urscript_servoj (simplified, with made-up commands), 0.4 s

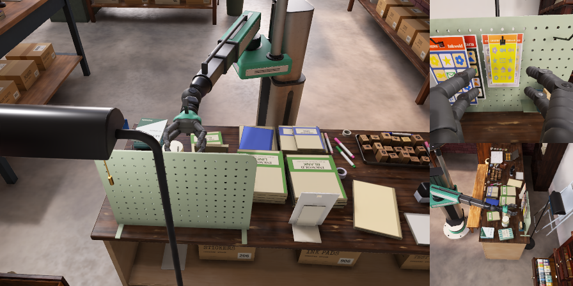R joints -57 110 145 76 -19 13, 519 850 233, 26 96 -8, 97 -26 0, 76, tips 18 -46 146, 18 46 147, -18 46 147, -18 -46 147. Torso joints 717. Camera 580 1567 888, -16 -73 -67, -98 22 0
servoj([-0.9868, 0.110, 0.145, 1.3306, -0.3295, 0.2299])
rq_move(100)
set_thumb([0.018, -0.046, 0.146])
set_index([0.018, 0.046, 0.147])
set_middle([-0.018, 0.046, 0.147])
set_ring([-0.018, -0.046, 0.147])
set_torso([0.717])

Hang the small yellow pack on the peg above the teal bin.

servoj([-1.0073, 0.140, 0.175, 1.3827, -0.3045, 0.1809])
set_thumb([0.018, -0.046, 0.147])
